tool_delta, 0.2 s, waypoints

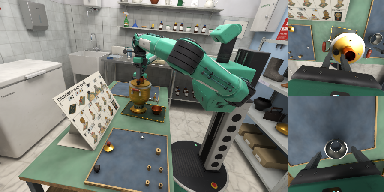R -4 452 1089, 0 100 0, 98 0 -21, 102. L -12 264 804, 0 100 -1, 26 1 96, 31. Base. Camera 541, 3 44 90, 100 -8 0

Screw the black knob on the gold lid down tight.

R500500500500500500500 L501500499499500446500 B500500500
